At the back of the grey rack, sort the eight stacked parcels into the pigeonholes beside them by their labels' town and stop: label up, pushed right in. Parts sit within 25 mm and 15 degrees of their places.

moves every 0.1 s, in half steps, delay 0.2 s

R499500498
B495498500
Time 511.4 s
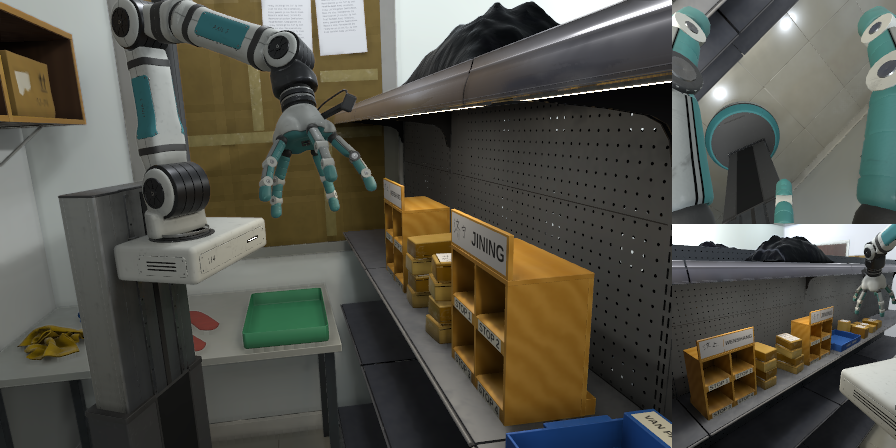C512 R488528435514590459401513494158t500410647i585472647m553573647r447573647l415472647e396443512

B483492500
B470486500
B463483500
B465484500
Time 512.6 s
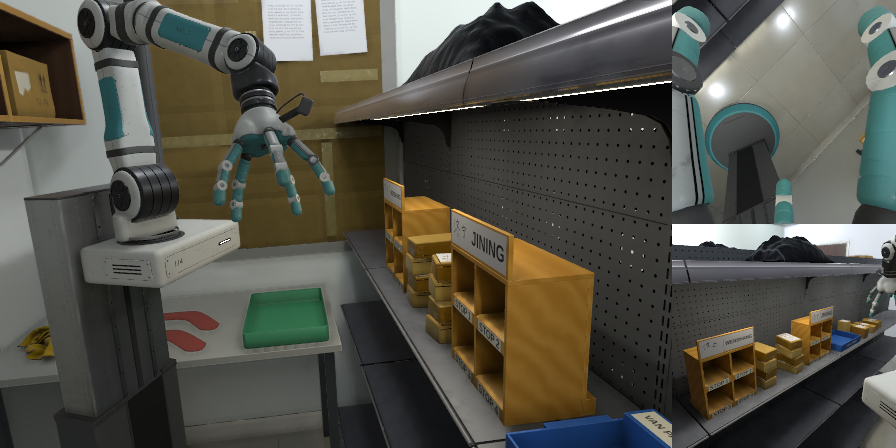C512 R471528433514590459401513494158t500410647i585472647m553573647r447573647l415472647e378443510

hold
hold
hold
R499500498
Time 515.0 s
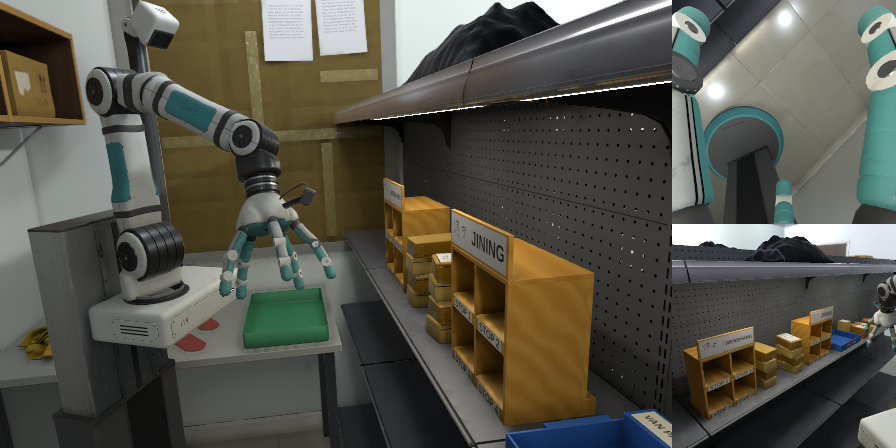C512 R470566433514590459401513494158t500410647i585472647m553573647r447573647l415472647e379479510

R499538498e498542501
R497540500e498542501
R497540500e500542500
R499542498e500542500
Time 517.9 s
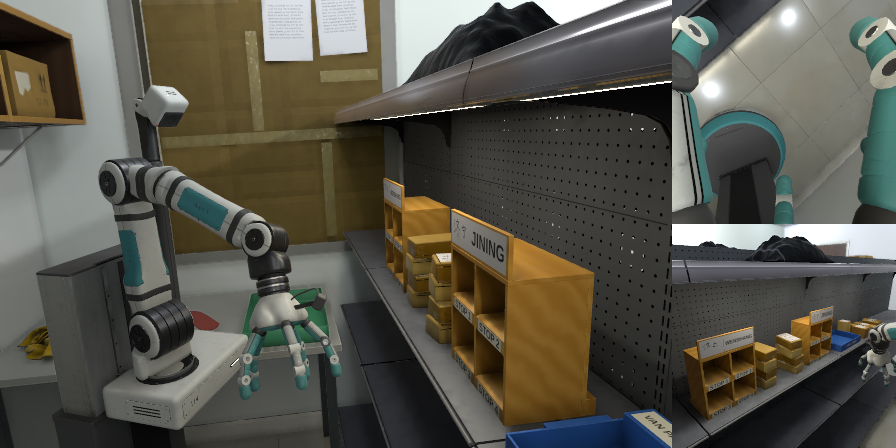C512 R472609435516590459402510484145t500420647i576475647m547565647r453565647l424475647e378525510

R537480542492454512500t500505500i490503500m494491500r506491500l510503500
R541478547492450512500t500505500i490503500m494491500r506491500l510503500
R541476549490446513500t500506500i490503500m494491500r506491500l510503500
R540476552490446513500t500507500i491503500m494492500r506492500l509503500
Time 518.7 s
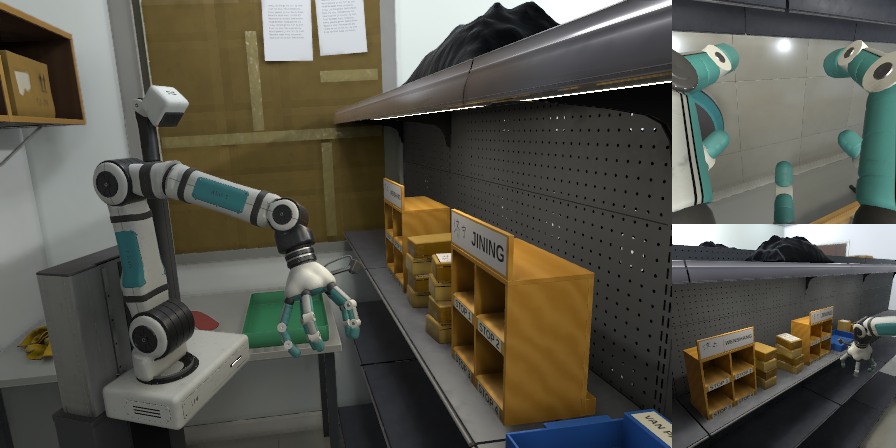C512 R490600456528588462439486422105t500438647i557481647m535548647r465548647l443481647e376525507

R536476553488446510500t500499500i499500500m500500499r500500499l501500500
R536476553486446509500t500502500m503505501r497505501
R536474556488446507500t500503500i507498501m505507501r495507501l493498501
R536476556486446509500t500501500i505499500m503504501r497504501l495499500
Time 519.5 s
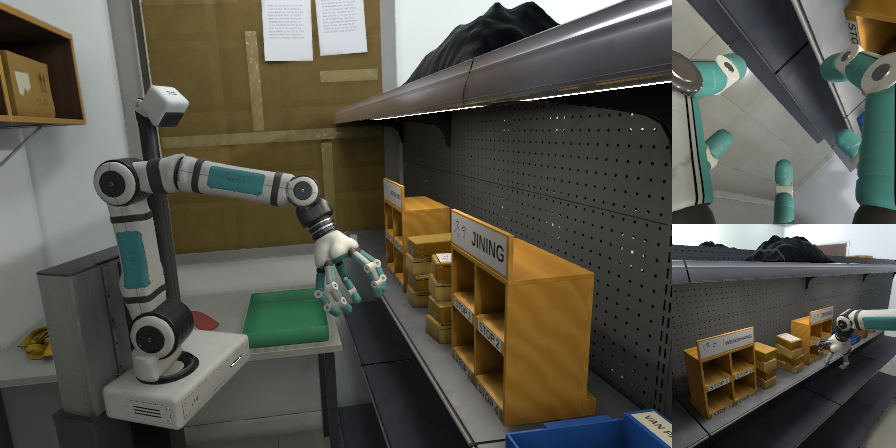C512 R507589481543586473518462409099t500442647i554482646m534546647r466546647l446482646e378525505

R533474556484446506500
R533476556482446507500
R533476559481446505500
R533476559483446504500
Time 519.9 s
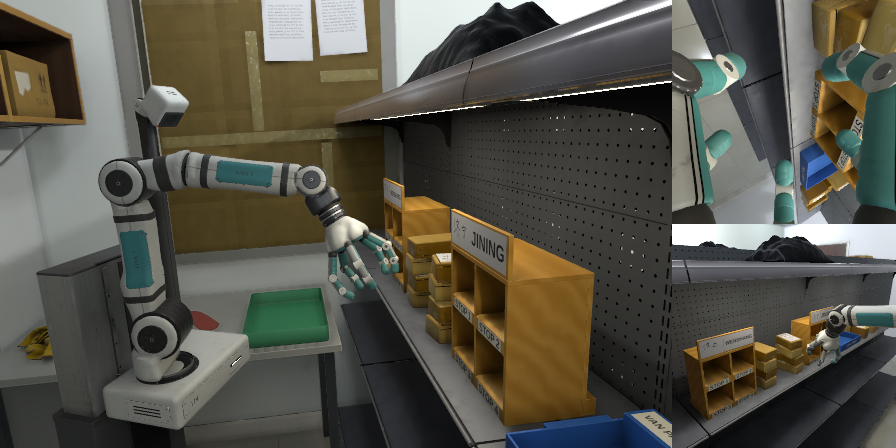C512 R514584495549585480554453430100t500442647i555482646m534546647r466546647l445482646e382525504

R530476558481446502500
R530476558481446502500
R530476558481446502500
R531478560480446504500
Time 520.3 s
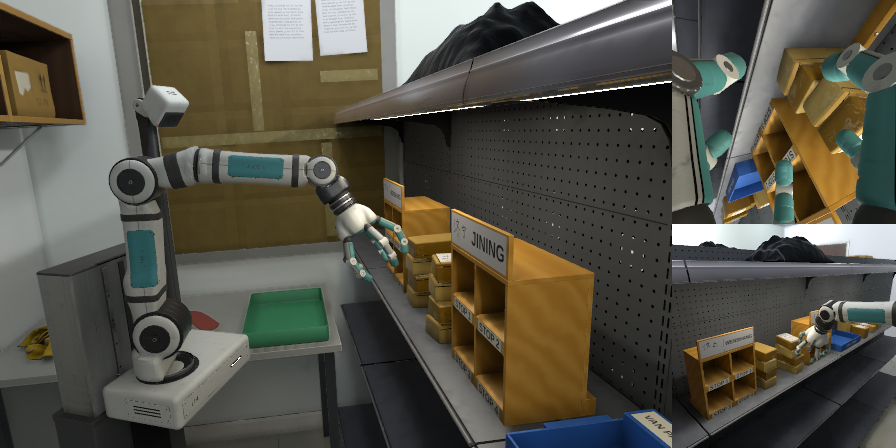C512 R522579508552584488577447464100t500442647i555482646m534546647r466546647l445482646e388525504

R531480560480446504500
R531482560480446501500
R530482558480446501500
R528482557480448501500
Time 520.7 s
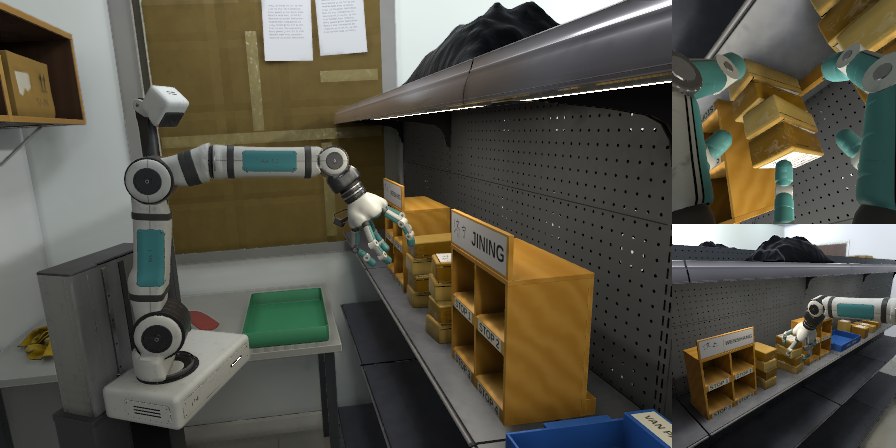C512 R529575522553585497585447506100t500442647i555482646m534546647r466546647l445482646e395525505

R528486557480448501500
R529488554480450498500
R524492548482454500500
R519494539484462500500
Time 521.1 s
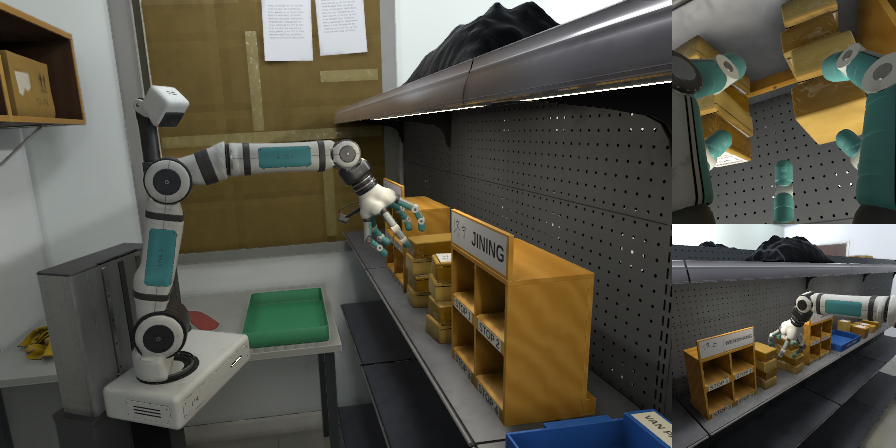C512 R536572535552585504575452546100t500442647i555482646m534546647r466546647l445482646e404526508

R513496528489472499500
R507496518492480499500
R503496510494488499500
R501498504497494500500
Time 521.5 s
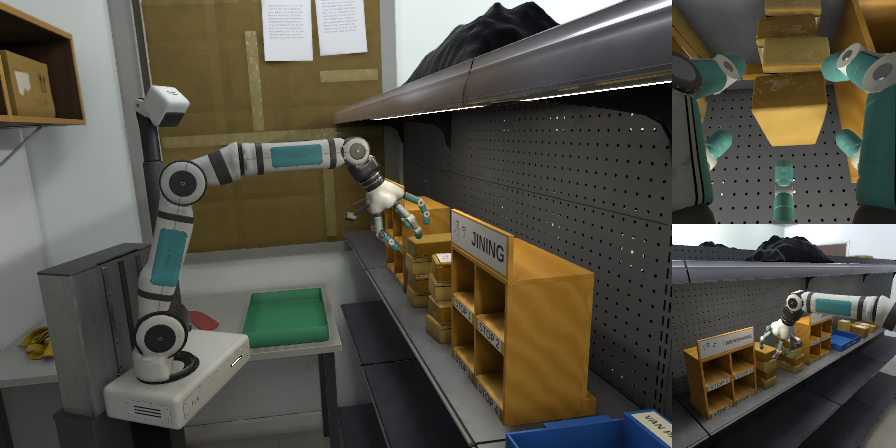C512 R540571542551586508562458566100t500442647i555482646m534546647r466546647l445482646e410528510

hold
hold
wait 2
R496496498
R495494497
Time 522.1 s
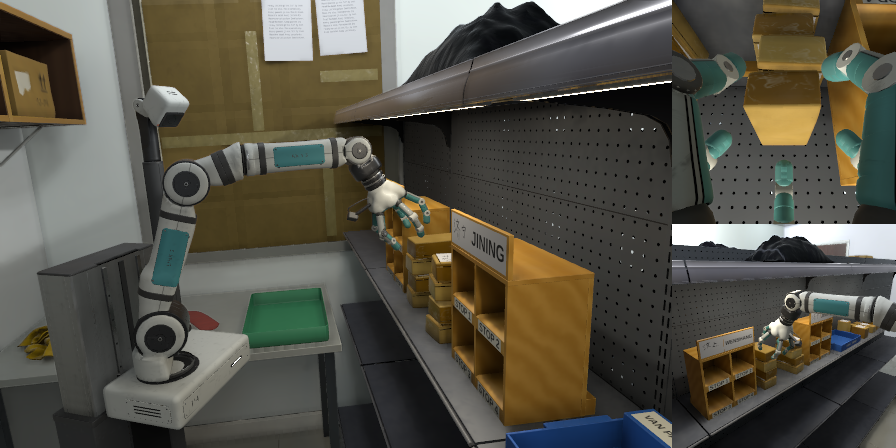C512 R540571543551586508560458568100t500442647i555482646m534546647r466546647l445482646e411528510

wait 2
R496498498
hold
R497498500
R499502498500498500500
R503508497500496500500
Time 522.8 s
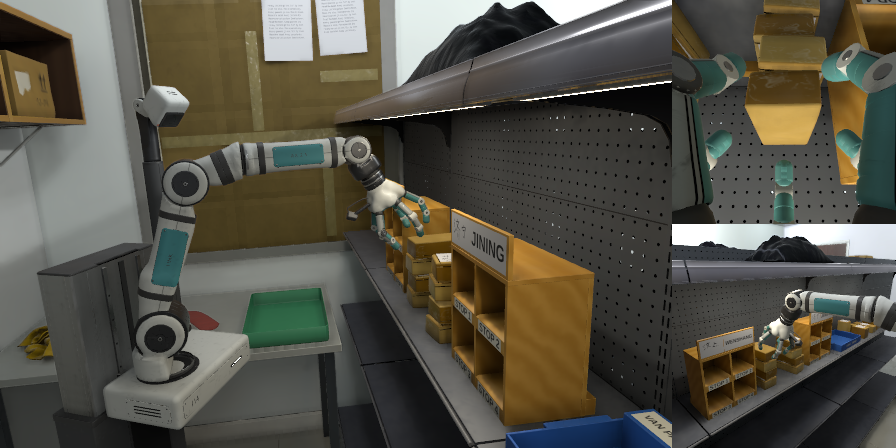C512 R540571543551586508560458568100t500442647i555482646m534546647r466546647l445482646e410528510

R509514498499494498500
R512520498499494498500t500503500i497501500m498498500r502498500l503501500
R514526499t500506500i494502500m496495500r504495500l506502500
R514526501t500509500i491503500m494492500r506492500l509503500
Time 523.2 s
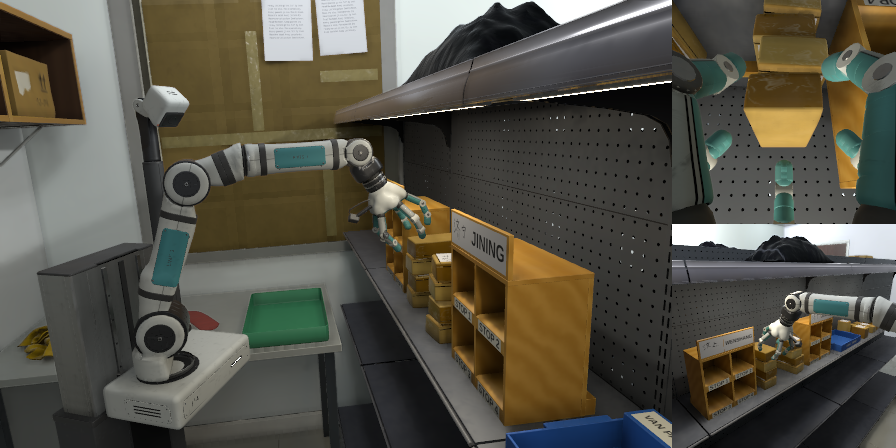C512 R542574543551586509557459571099t500442647i554482646m534546647r466546647l446483646e412528510

R511524501t500511500i489503500m494491500r506491500l511503500
R508518501t500511500i489503500m493491500r507491500l511503500
R506512501t500511500i489504500m493490500r507490500l511504500
R502506499t500511500i489504500m500500499r503496500l499500500
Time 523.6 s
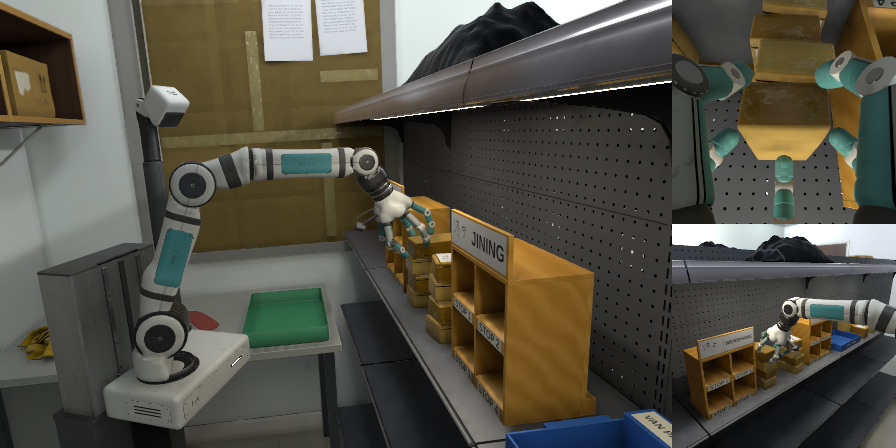C512 R545579543551586509557459571079t500453647i545485647m528539647r472538647l455485647e415529511

Rt500501499i499500499m497497498r502497498l503502499
Rt500501498i497501498m494493497r505493497l508504497
Rt500500499i498501498m493492498r506492497l509504498
Ri497501499m493492498
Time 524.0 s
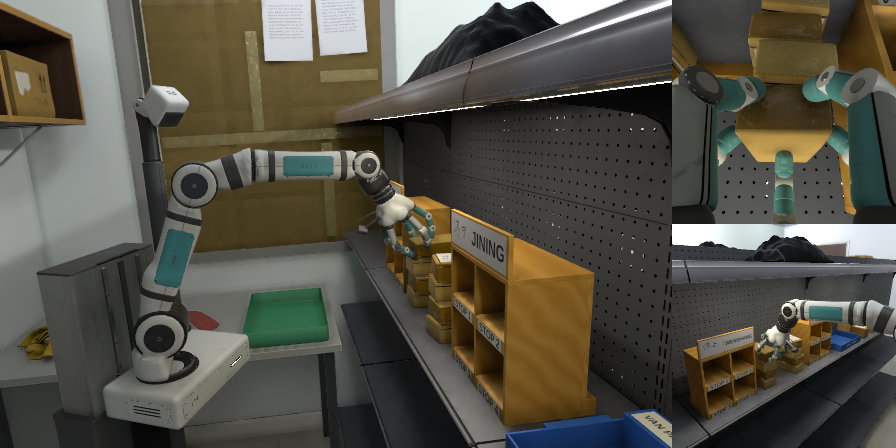C512 R546580543551585509557458571070t500462646i536488646m528537647r474536647l456485647e415529511

Rt500502500i497501499m492492498r506492498l509504498
Rt500502499i497501499m491491497r506492497l510505497
Rr506492498l510505498
Rt500503499i496501499m490489497r507490497l513506497
Rt500503499i496501499m489488496r507490497l514507497
Rt500503499i495502499m488488496r508490497l514507496
Ri495502498l515508496
Rr507491497
hold
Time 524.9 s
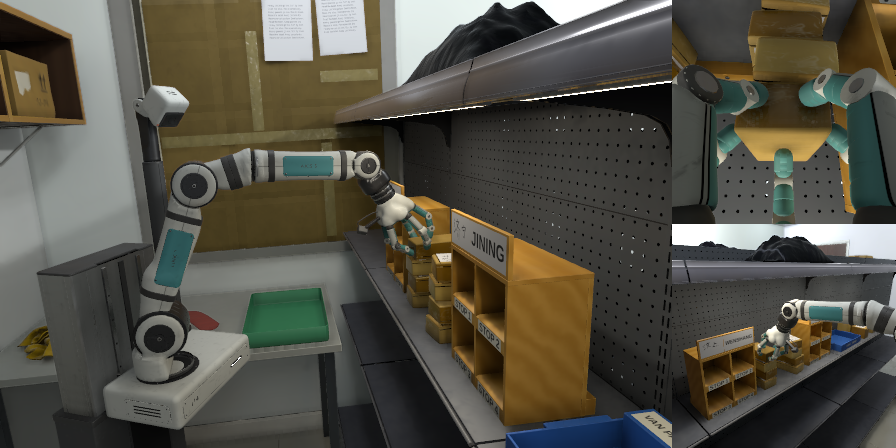C512 R546580543552585509557458571061t500467644i531489644m528534646r477531645l458484646e415529511

hold
R496500498
R492496499
R484488500m488488495
R476482499500502500500t500502499r507491497
R464482501502504499500i495503498
R456488500502506496500r505494498
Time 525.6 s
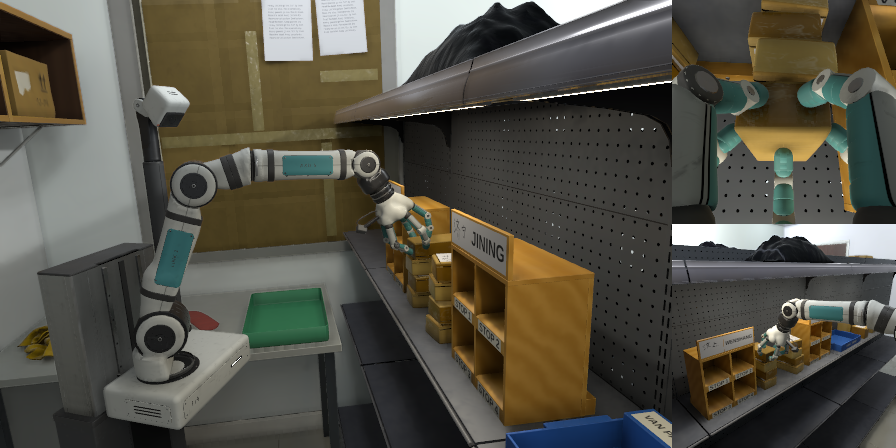C512 R544578543551585509557458570059t500467644i531489643m528534647r479528644l459483647e413529511

R456494500501508494500r504495499l515508495
R459498500499506496500t500501500
R470506501
R483510498502502499500i496502499m491491496r503497499l512506496
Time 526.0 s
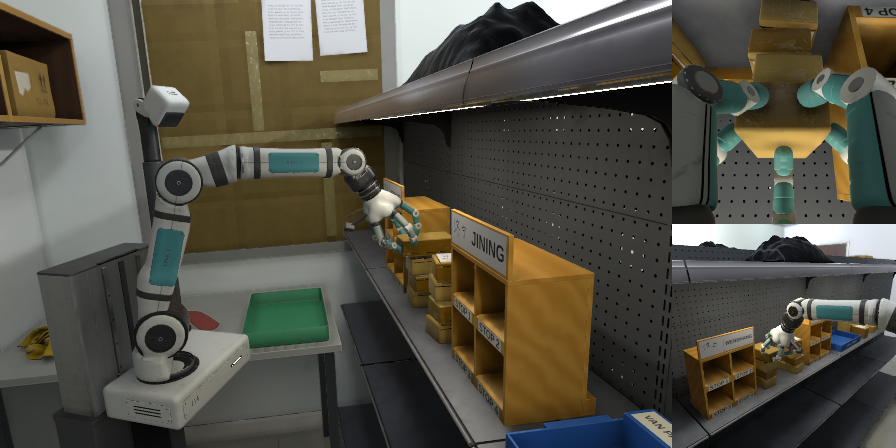C512 R536577544554584507559456568058t500467644i531489643m528534647r480528644l458483647e404526509

R490510498t500501500i499501500m497497499r501499500l504502499
R493506498t500500499i501500500m500501500r500501500l499500500
Rt500499500r499501500
Rm500501500l499500500
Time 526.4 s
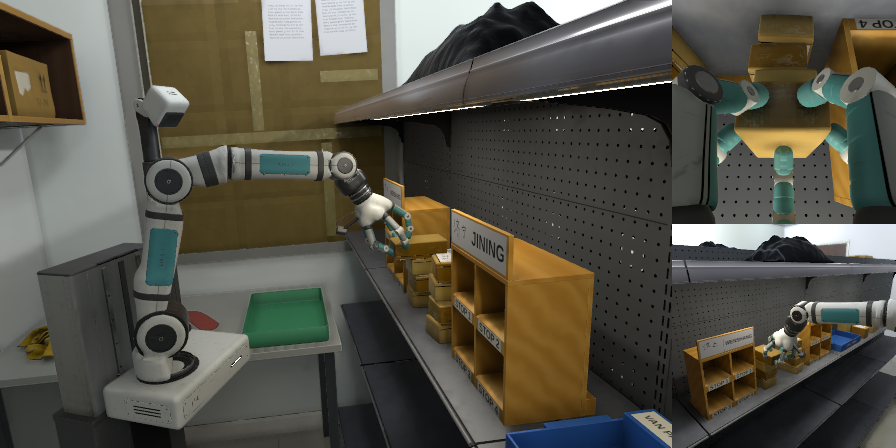C512 R533579544555583507560455567059t500467644i531489643m529534647r480528644l458483647e401526508

Rt500498500i502499500r499501500
Rt500496500i503499500m502502499r498503500l498499499
Rt500490502i510497502m503506500r494509502l494499500
Rt500486503i514496503m504508500r490515503l490499500
Rt500484502i517496502m505510500r489515502l489499500
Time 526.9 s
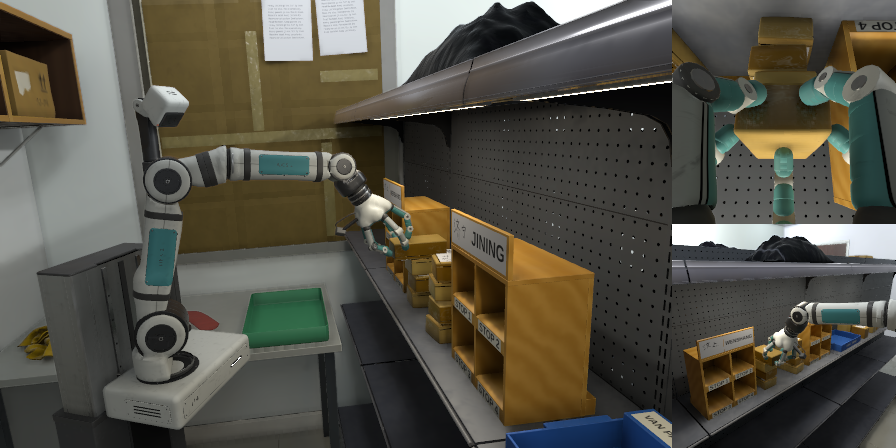C512 R533579544555583507560455567068t500462644i535487644m530538647r477531644l454482646e401526508

Rt500488501i513497501m503506500r493509501l493500500
Rm501503500l497500500
R496496498t500497500m499500500l501501500
R493494498l502501500
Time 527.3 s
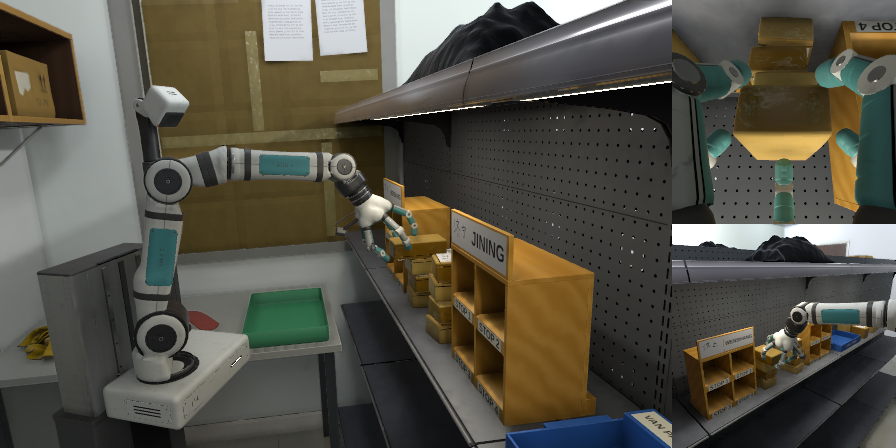C512 R533580544555583507560456567096t500446646i551483646m534546647r467545646l445482647e401526508

R487490497t500499500
R476482496
R465474498499498498500
R457470501499494496500
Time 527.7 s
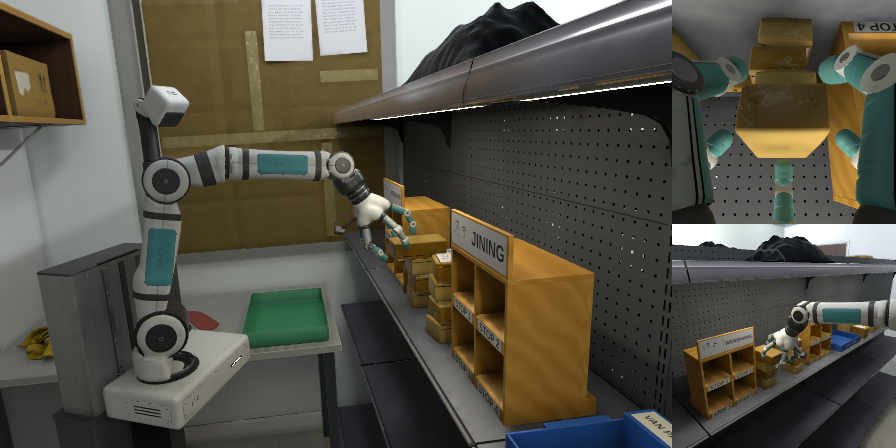C512 R530578544555583507560455567096t500444646i552483646m534546647r467545646l446482647e399525508

R455470508499486493500
R459474523497476487500
R466484538495466481500
R474498550491456474500
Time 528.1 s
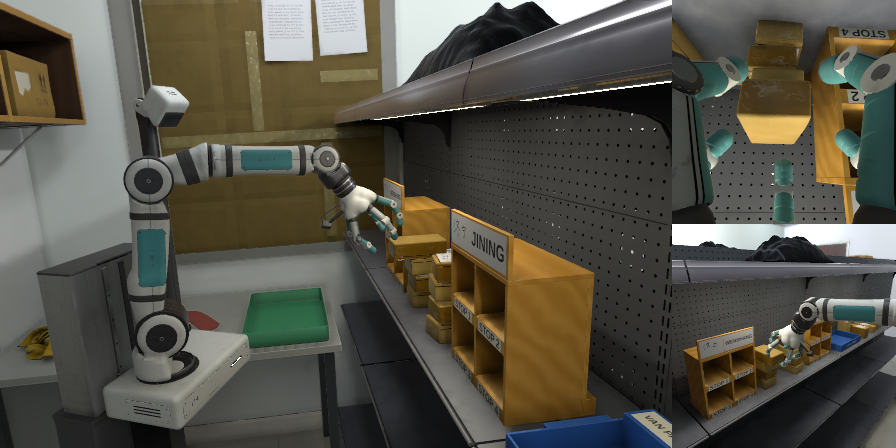C512 R522572546559580512549453573096t500444646i552483646m534546647r467545646l446482647e389525504

R480508555486450467500
R483518558485450463500
R482528556483450460500
R480536548479454455500
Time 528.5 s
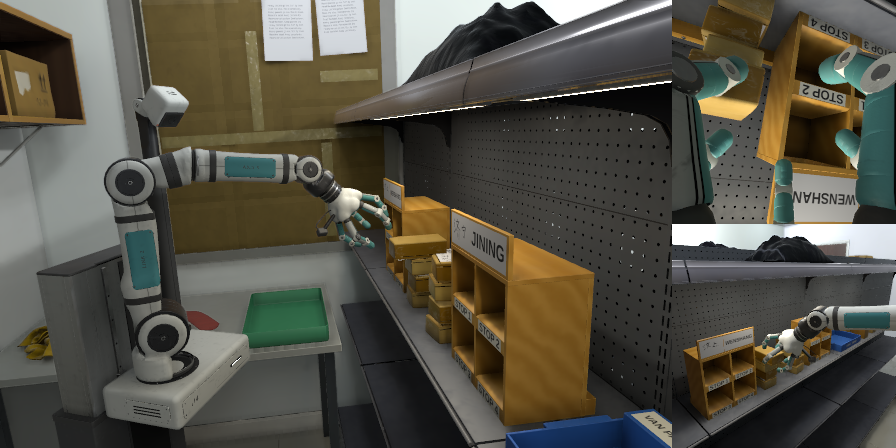C512 R518573559569567527510454588096t500444646i552483646m534546647r467545646l446482647e381525501

R480540539476458455500
R482540522476466458500
R485538510475474461500
R486532501477482462500
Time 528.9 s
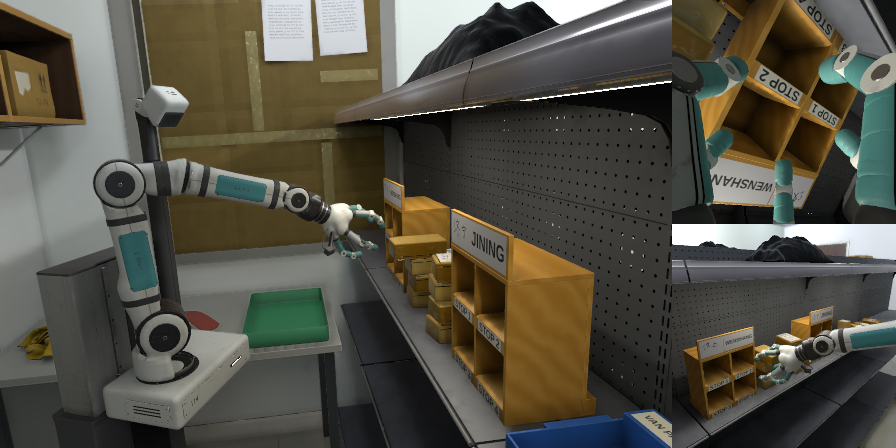C512 R514581568578549540469474592096t500444646i552483646m534546647r467545646l446482647e377525499

R489524493476488465500
R493520485478492467500
R495518481476496468500
R497514468471498462500
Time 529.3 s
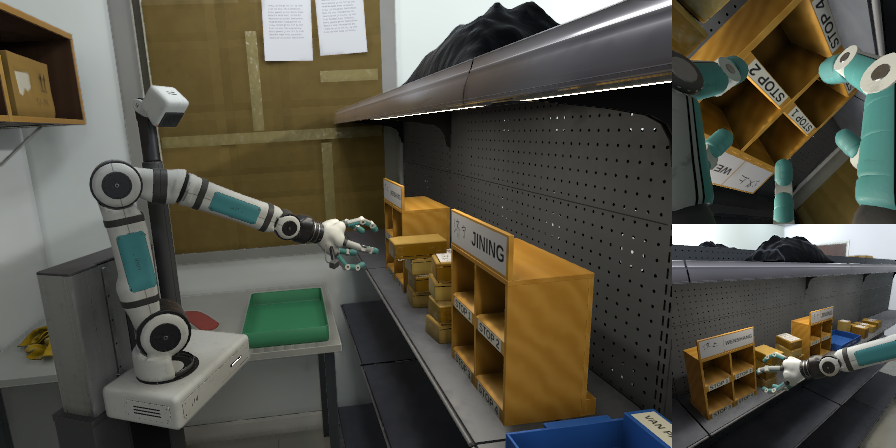C512 R512587567584534541456501590096t500444646i552483646m534546647r467545646l446482647e376526498

R502508452463502455500
R509500441458508452500
R515492436455514452500
R519486438458518455500
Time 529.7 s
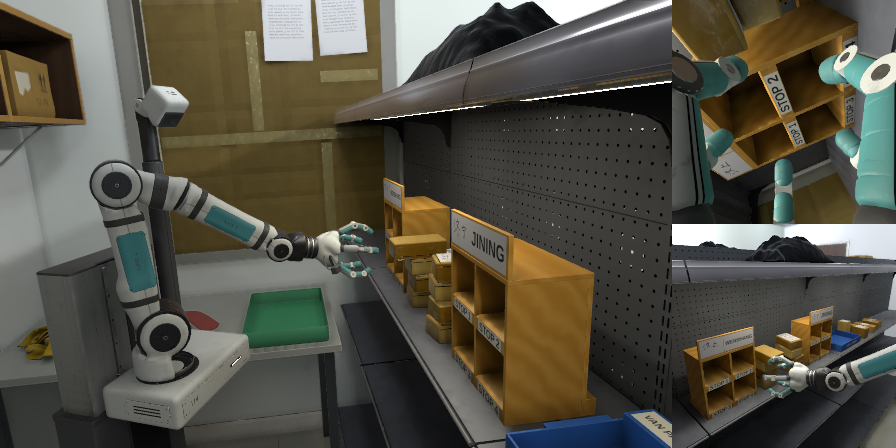C512 R513588558593516533463537585096t500444646i552483646m533546647r467545646l447482647e377525499

R521482444459520459500
R523482455462518466500
R523486465468516474500
R519490476476512481500
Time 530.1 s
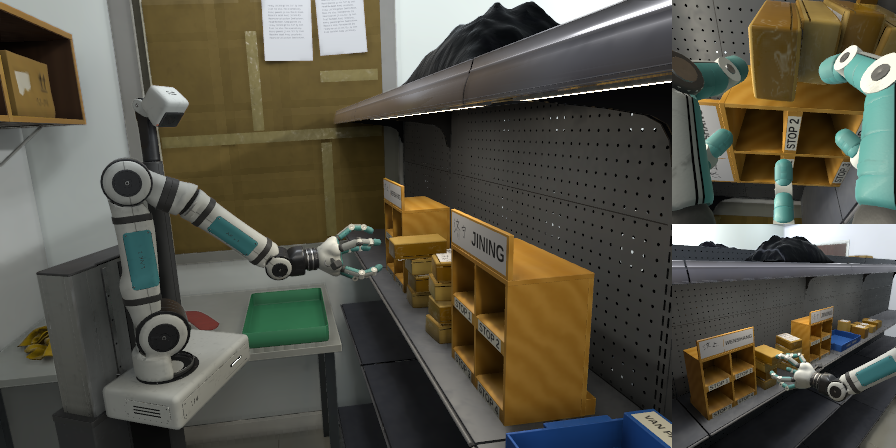C512 R519584545598493518492572569096t500444646i552483646m533546647r467545646l447482647e383525502

R514494486483508486500
R509496492490506490500
R505498496495504497500
hold
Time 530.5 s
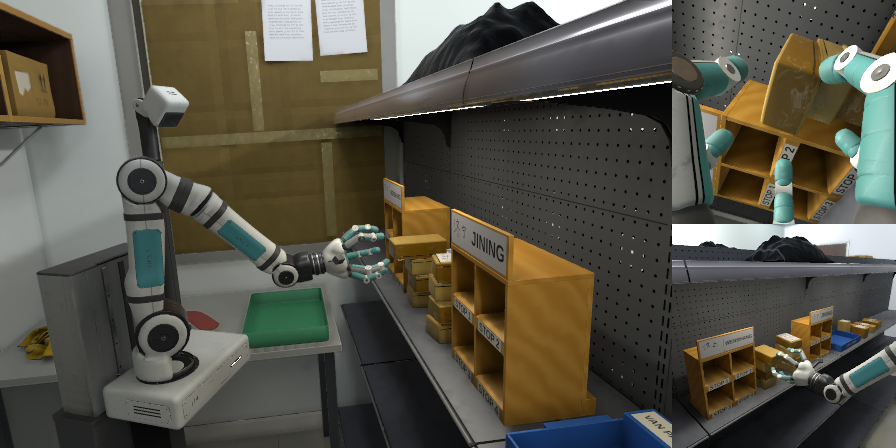C512 R522583543598486513503580560096t500444646i552483646m533546647r467545646l447482647e389525505

hold
R502498499
R506498501500502500500
R513500503500506500500
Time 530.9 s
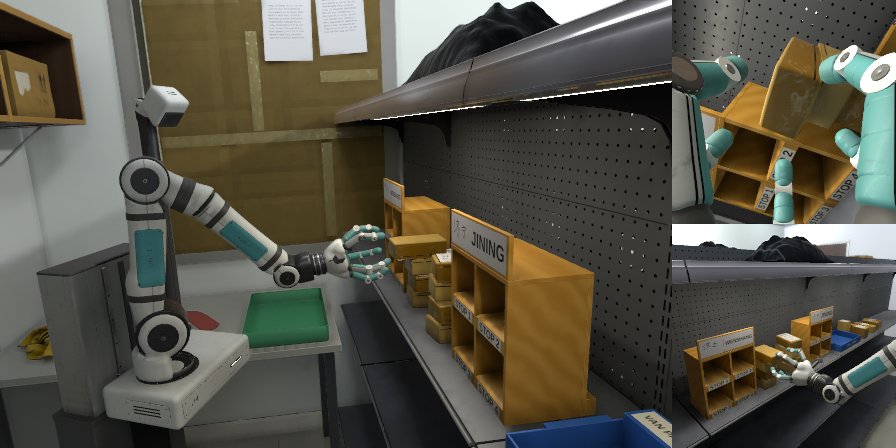C512 R522583543598486513503580560096t500444646i552483646m533546647r467545646l447482647e390525505

R519500505500508500500
R527500504
R528498503t500502500i498501500m499499500r501499500l502501500
R526498500t500505500i495502500m497496500r503496500l505502500
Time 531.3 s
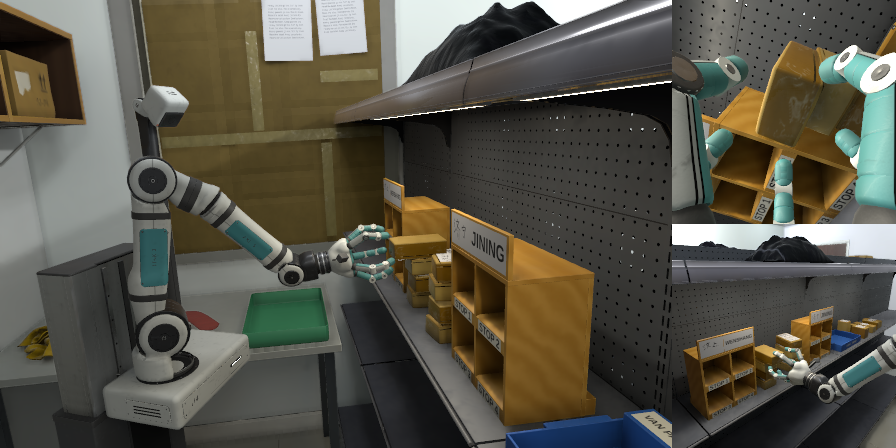C512 R527583544599486509506580559096t500444646i552483646m533546647r467545646l447482647e394525507

R523498499500502500500t500508500i492503500m495493500r505493500l508503500
R516496500t500510500i490503500m493491500r507491500l510503500
R508498501t500511500i489503500m493491500r507491500l511503500
R503498497t500511500i501500500m493491500r507491500l511504500
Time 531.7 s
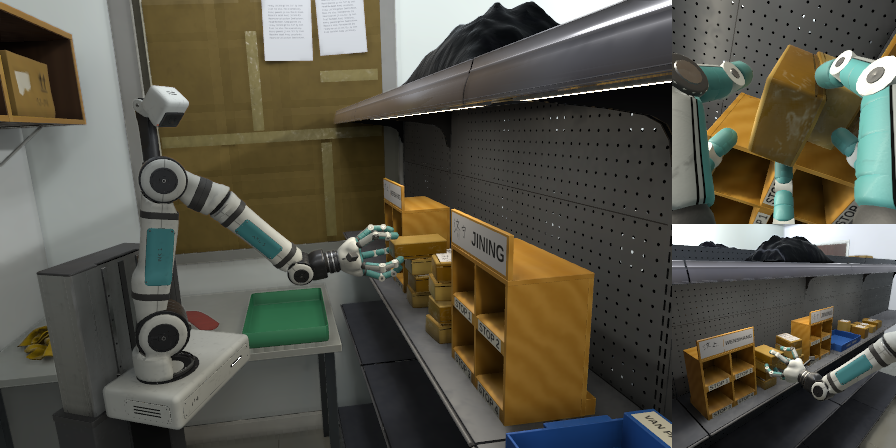C512 R532583544599486508506580559082t500452647i546485646m529540647r471539646l454485647e399525509

Rt500511500i503499500m493490500r500501500l511504500
Rt500511500m493490500l511504500
Rt500499500m493490500l505502500
Rt500500499i499500500r501498499
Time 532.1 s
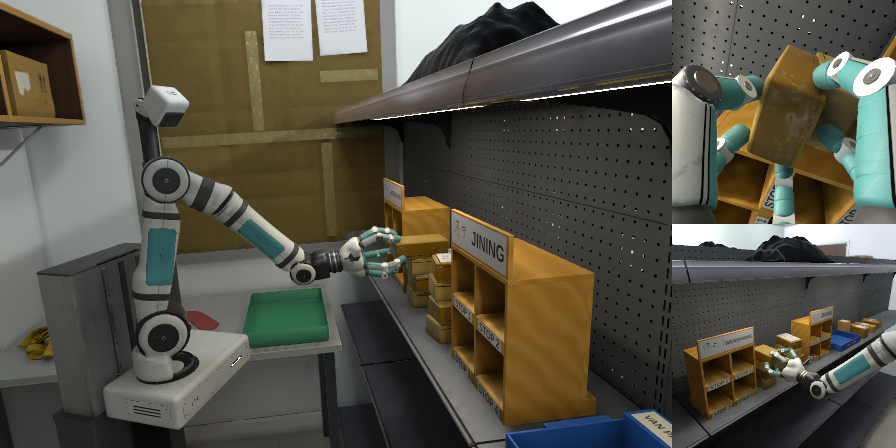C512 R533583544599486508507580559061t500465647i547484647m520527647r473538647l466489647e399525509

Rt500506498i492503499m497496497r506492498l507502497
Rt500513496i485505497m493491494r510486496l515505494
Rt500515495i481507495m490487491r512483494l520507491
R497498500l518507492
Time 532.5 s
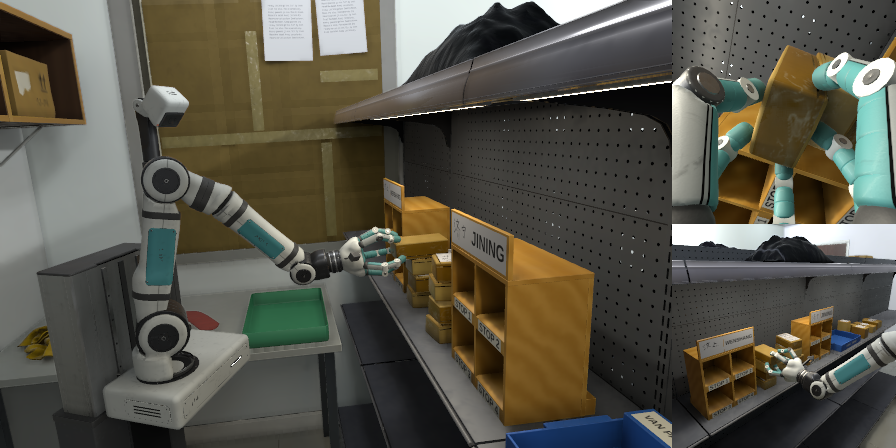C512 R533583544599486508506580559056t500466646i545485646m518524646r474536646l468489646e399525509

R494494499
R492488499i482506495
R486476496504498499500l516506493
R481464495508498501500r512484495l516507493
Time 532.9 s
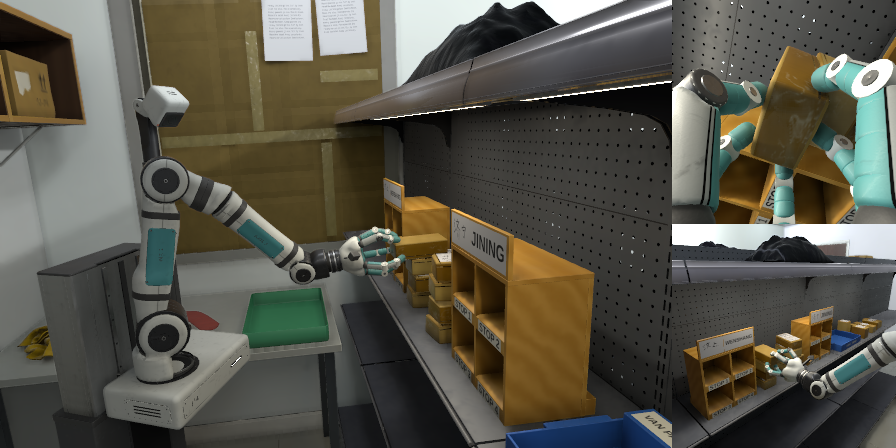C512 R532582544599487508506580560055t500467646i545486646m518524646r474536646l469490646e398525508

R476460493521500503500
R475462492533498506500
R477468491549496509500
R477472488564496512500
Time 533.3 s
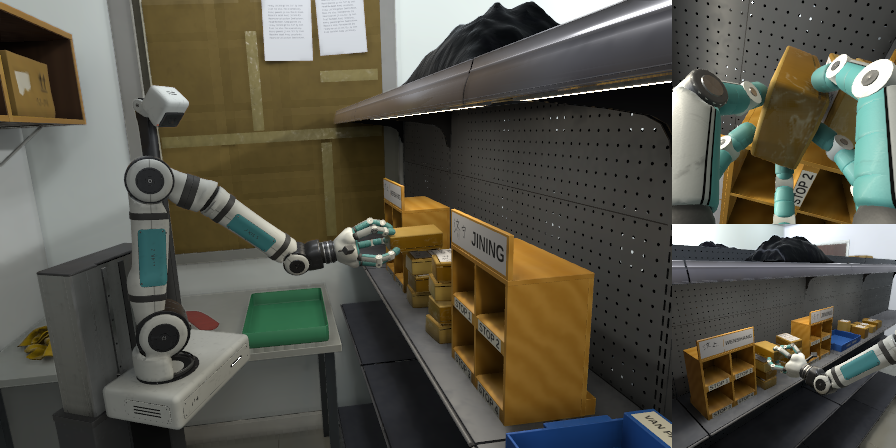C512 R528575543599488507503570571056t500467646i545485646m518524646r475536646l469490646e389525504

R478478489577498515500
R482482491586498517500
R489488493589498517500i482507495r512484494l515507493
R495492494592500518500
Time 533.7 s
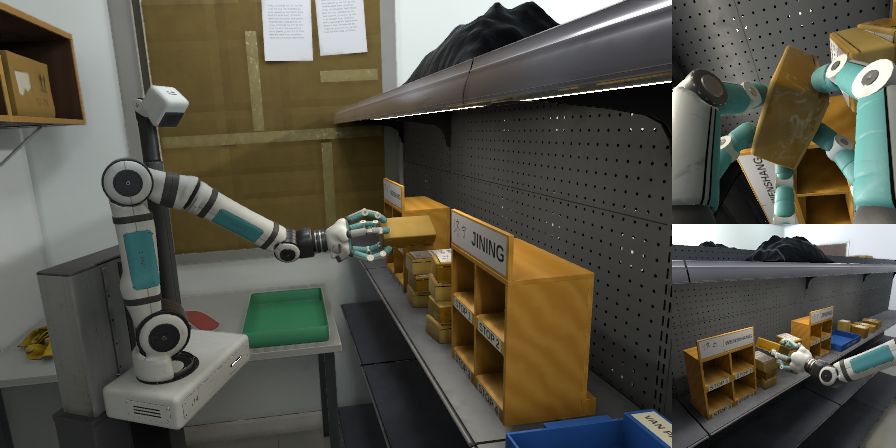C512 R523570541600497505496514599056t500467646i545485646m518524646r475536646l469490646e380525500

R502496496592502518500
R506498498594504516500
R510498500592506515500
R511498501592506515500
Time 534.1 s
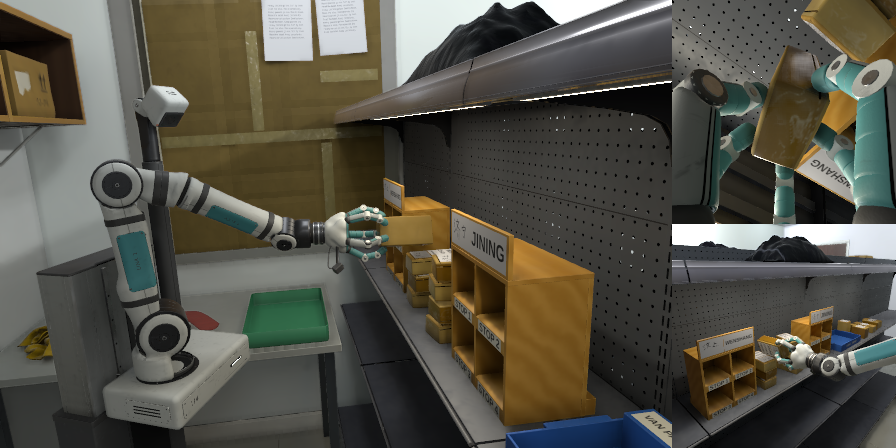C512 R524570541600506504499454589056t500468646i545486646m518524646r475536646l469490646e377525499

R511498501592508515500
R508498501594508514500i482508494m490488493r513484493
R506496501593510512500
R503496500590510515500
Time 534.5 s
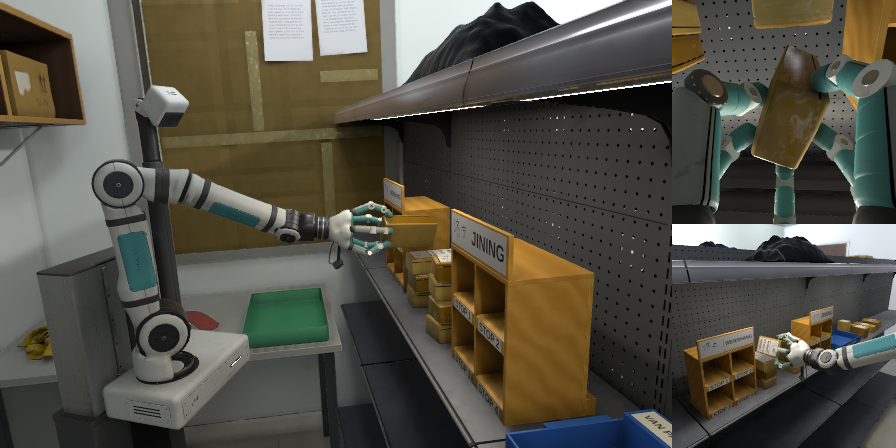C512 R527570542599514506512405530056t500468646i545486646m518524646r475536646l469490646e377525499

R501494502584510514500
R501492502577510512500
R500492500564508509500
R499492498552508507500
